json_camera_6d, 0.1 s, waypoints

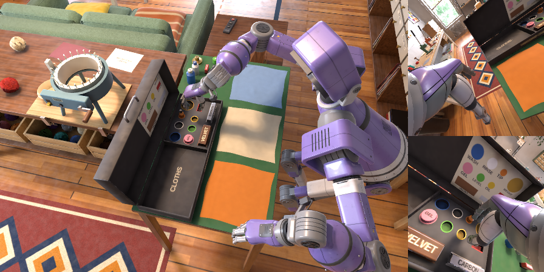R -43 -125 1255, 4 54 84, -97 -18 16, 42, tips 15 18 124, 24 75 126, 6 75 126, -10 40 66. L 155 295 859, 4 54 84, 98 13 -13, 96, tips 15 12 123, 21 -106 124, 4 -106 125, -13 -107 122. Base. Camera 1096, -4 -54 -84
{"right": {"position": [-0.043, -0.125, 1.255], "rotation": [-0.238, 0.821, -0.519, -0.971, -0.180, 0.160], "gripper": 0.042, "thumb": [0.015, 0.018, 0.124], "index": [0.024, 0.075, 0.126], "middle": [0.006, 0.075, 0.126], "ring": [-0.010, 0.040, 0.066]}, "left": {"position": [0.155, 0.295, 0.859], "rotation": [0.178, -0.832, 0.525, 0.983, 0.127, -0.132], "gripper": 0.096, "thumb": [0.015, 0.012, 0.123], "index": [0.021, -0.106, 0.124], "middle": [0.004, -0.106, 0.125], "ring": [-0.013, -0.107, 0.122]}, "base": [0.000, 0.000, 0.000]}

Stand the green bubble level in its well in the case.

{"right": {"position": [-0.019, -0.201, 1.304], "rotation": [-0.240, 0.824, -0.513, -0.970, -0.182, 0.161], "gripper": 0.041, "thumb": [0.015, 0.019, 0.124], "index": [0.024, 0.075, 0.126], "middle": [0.006, 0.075, 0.125], "ring": [-0.010, 0.041, 0.065]}, "left": {"position": [0.155, 0.295, 0.859], "rotation": [0.178, -0.831, 0.526, 0.983, 0.127, -0.132], "gripper": 0.096, "thumb": [0.015, 0.012, 0.123], "index": [0.021, -0.106, 0.124], "middle": [0.004, -0.106, 0.125], "ring": [-0.013, -0.107, 0.122]}, "base": [0.001, 0.001, 0.000]}
